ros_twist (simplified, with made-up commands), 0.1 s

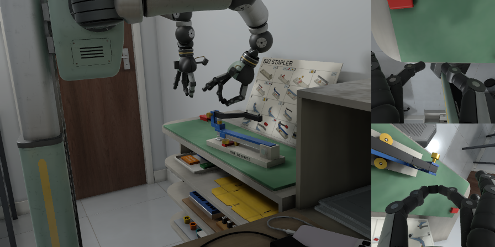R 488 86 946, -46 30 -84, -60 60 54, 12, tips 0 -16 144, 23 78 145, 0 14 146, -23 78 145. L 421 325 943, 0 0 -100, 10 -99 0, 28, tips 0 24 145, 23 -99 132, 0 -22 146, -23 -103 129. Base. Camera 30 -1125 1203, 24 94 -25, 96 -26 -6

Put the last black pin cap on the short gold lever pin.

right_twist: {linear: {x: 0.001, y: 0.011, z: -0.063}, angular: {x: -0.59, y: 0.74, z: -0.71}}
right_gripper: {position: 0.000}
right_thumb: {thumb_x: 0.000, thumb_y: 0.000, thumb_z: 0.000}
right_index: {index_x: 0.000, index_y: 0.000, index_z: 0.000}
right_middle: {middle_x: 0.000, middle_y: 0.000, middle_z: 0.000}
right_ring: {ring_x: 0.000, ring_y: 0.000, ring_z: 0.000}
left_twist: {linear: {x: -0.005, y: -0.003, z: 0.002}, angular: {x: 0.00, y: 0.00, z: 0.00}}
left_gripper: {position: 0.028}
left_thumb: {thumb_x: 0.000, thumb_y: 0.000, thumb_z: 0.000}
left_index: {index_x: 0.000, index_y: 0.000, index_z: 0.000}
left_middle: {middle_x: 0.000, middle_y: 0.000, middle_z: 0.000}
left_ring: {ring_x: 0.000, ring_y: 0.000, ring_z: 0.000}
cmd_vel: {linear: {x: 0.000, y: 0.000}, angular: {z: 0.00}}
